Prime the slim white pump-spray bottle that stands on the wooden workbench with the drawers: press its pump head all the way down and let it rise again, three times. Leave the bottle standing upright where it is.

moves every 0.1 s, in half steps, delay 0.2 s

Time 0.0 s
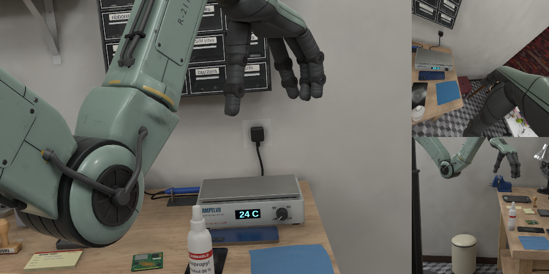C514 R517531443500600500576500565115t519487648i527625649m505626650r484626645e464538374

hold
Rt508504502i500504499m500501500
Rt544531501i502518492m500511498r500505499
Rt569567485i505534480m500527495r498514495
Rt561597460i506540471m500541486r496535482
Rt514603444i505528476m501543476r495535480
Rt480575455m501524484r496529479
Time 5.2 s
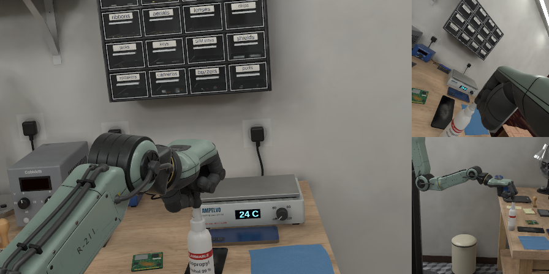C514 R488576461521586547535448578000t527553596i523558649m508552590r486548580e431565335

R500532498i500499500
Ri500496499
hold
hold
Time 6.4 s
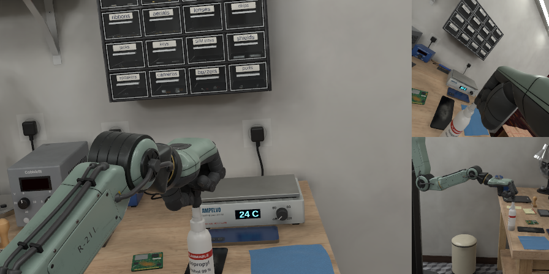C514 R488575461521586547536449578000t527553596i524555648m508552590r486548580e432565335

R499526496i499503501
R499532496
R499536496i500502501
R500530498
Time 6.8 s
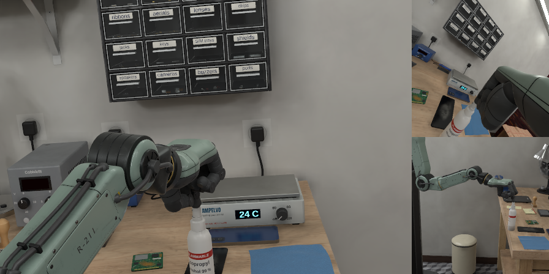C514 R488576461521586547535449578000t527553596i523556649m508552590r486548580e431566335

R502526500i500499500
R503514505i500497499
R503500507i500495499
R503488507i501496499
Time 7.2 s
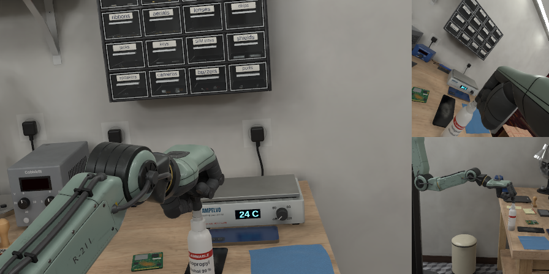C514 R487577460522585548535447577000t527553596i523562650m508552590r486548580e431566333

R503482507
R503488505i500498499
R502494502
R498512498
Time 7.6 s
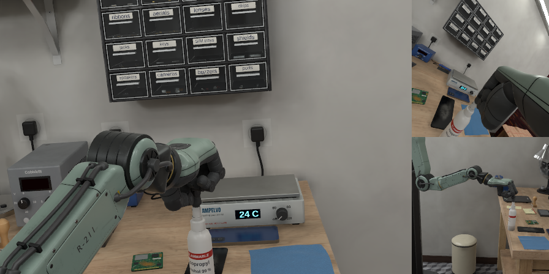C514 R488575461521586546536449578000t527553596i523557649m508552590r486548580e432565335

R497526493
R497532493
R499536496i500500501
R500530498i500498500
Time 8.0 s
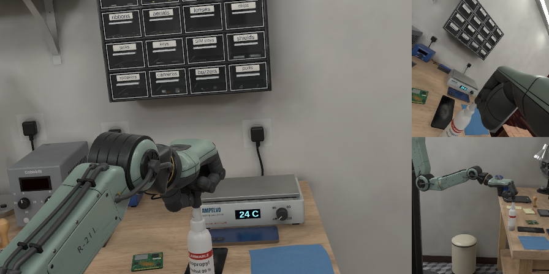C514 R488576461521586547535449578000t527553596i523557648m508552590r486548580e431566334

Ri501495499
Ri501496499
Ri501495498
R502526502
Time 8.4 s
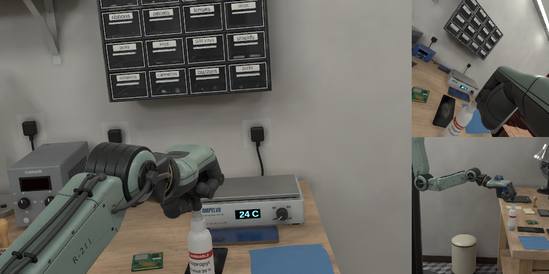C514 R487577460522585548535447577000t527553596i523561650m508552590r486548580e431566333

R502514502i500496499
R503502505i500498499
R505490507i500497499
R503478507i501496499
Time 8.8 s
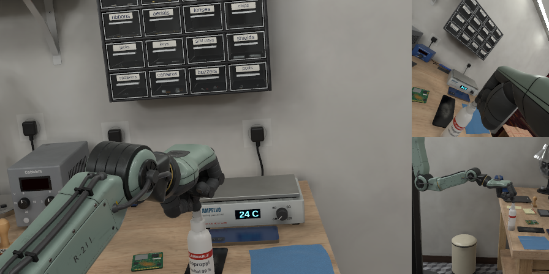C514 R488577460521585548535448578000t527553596i523558649m508552590r486548580e431566333

R502470502i501495499
R498458498i500499500
R494444487i500501500
R490430476i500501500
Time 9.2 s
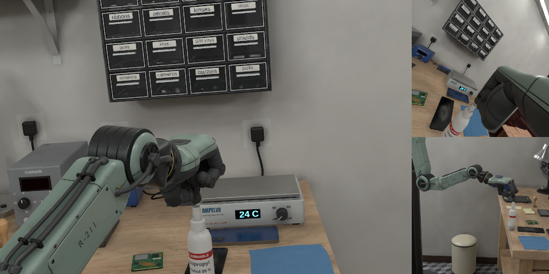C514 R488572461521586547536449578000t527553596i524556648m508552590r486548580e432565336

R482426459i500502501
R476428446i499500500
R473440439i499500500
R473454439i500501500
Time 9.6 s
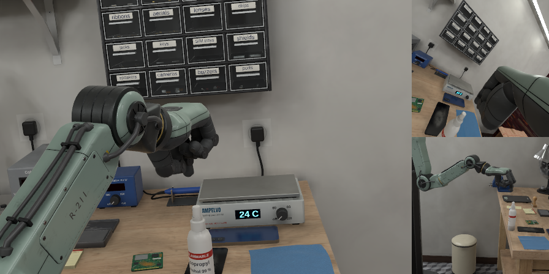C514 R486558456521586547536449578000t527553596i524556648m508552590r486548580e432565336

R478468450
R483480465i500501500
R491492482
hold
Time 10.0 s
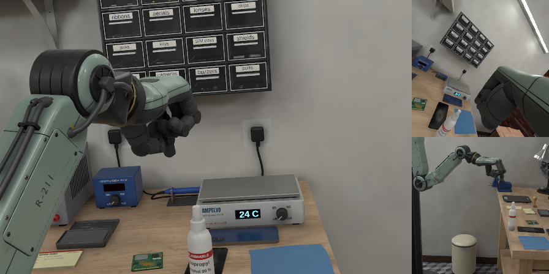C514 R480547443522586547536448578000t527553596i523557649m508552590r486548580e430566330

Ri500500501
hold
Ri500498499
Rt500500509i499507502m500500505r500500501
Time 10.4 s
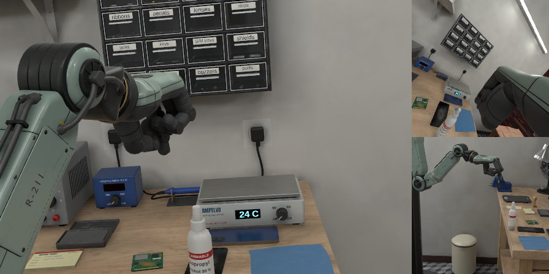C514 R479546441521586547536449578000t527553596i523558649m508552590r486548580e429567329

Rt498491533i499531506m499504524r500499515
Rt495464550i500550504m497529549r499509543
Rt494443541i503557497m497556551r497553562
Rt495444519i505538495m498566533r498572548
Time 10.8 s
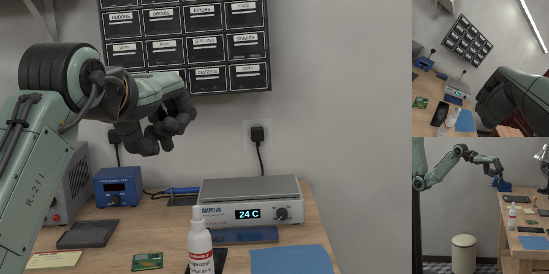C514 R479546441521586546536449578000t526550618i522577653m508553606r486546589e429567329

Rt498468502i504524495m500539512
Rt499486498m501521501
Rt499495499m500509500r500514498
hold
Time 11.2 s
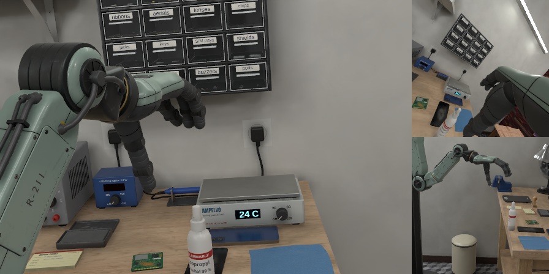C514 R479546441521586546536449578110t520491649i527623650m505618650r484616647e429567329

Rm500503500
hold
hold
hold
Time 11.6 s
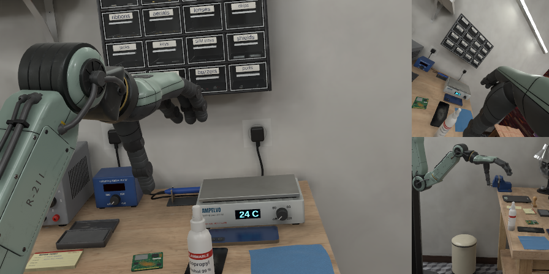C514 R479546441521586546536449578115t519487648i527626649m505626650r484626645e429567329

hold
hold
hold
hold
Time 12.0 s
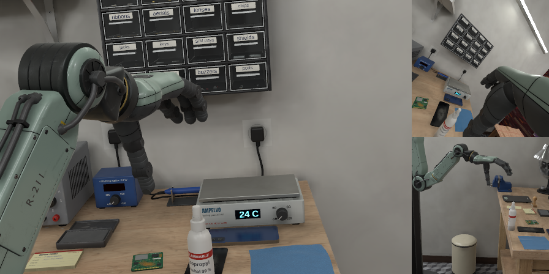C514 R479546441521586546536449578115t519487647i527626649m505626650r484626645e429567329

hold
hold
hold
hold
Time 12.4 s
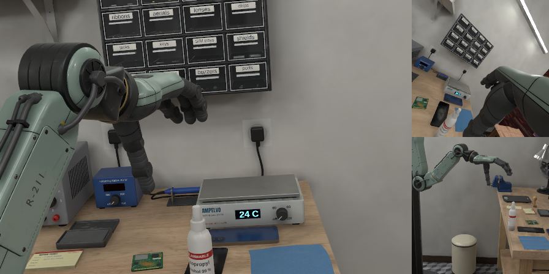C514 R479546441521586546536449578115t519487647i527626649m505626650r484626645e429567329

done
